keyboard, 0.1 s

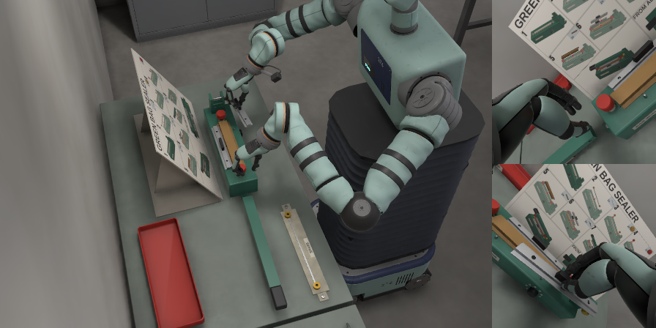R -54 1094 1155, -1 100 0, -96 -1 -28, 2, tips 13 31 104, 21 45 106, 5 47 106. L -24 1120 926, 0 100 0, 96 0 27, 22, tips 13 -23 105, 18 -57 106, 4 -57 105. Base. Camera 1245, -2 76 64, 100 3 0

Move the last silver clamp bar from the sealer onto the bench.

R> a1 f1 w24 x2 thumb 0 -1 1 index 0 1 1 L> a11 f2 w20 x1
